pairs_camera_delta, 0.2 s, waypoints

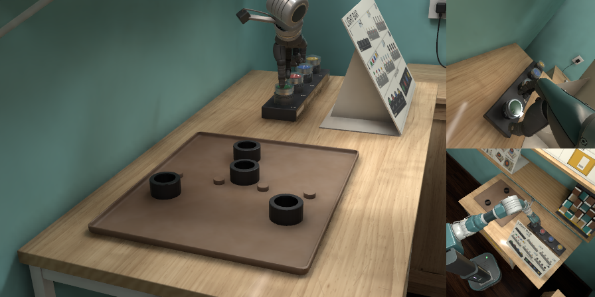R 150 -178 1407, 3 92 39, 18 -39 90, 65, tips 15 7 125, 24 87 126, 6 87 125, -10 40 66, -22 39 59. Base. Camera 494, -3 -92 -39

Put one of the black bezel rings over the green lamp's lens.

position x=-25 y=+8 z=-39 rotation rx=-0.3 ry=-8.3 rz=-3.5 grip=+1 thumb thumb_x=+0 thumb_y=+0 thumb_z=+0 index index_x=+0 index_y=+0 index_z=+0 middle middle_x=+0 middle_y=+0 middle_z=+0 ring ring_x=+0 ring_y=+0 ring_z=+0 little little_x=+0 little_y=+0 little_z=+0 | base forward=+0 left=+0 turn_left=+0.0
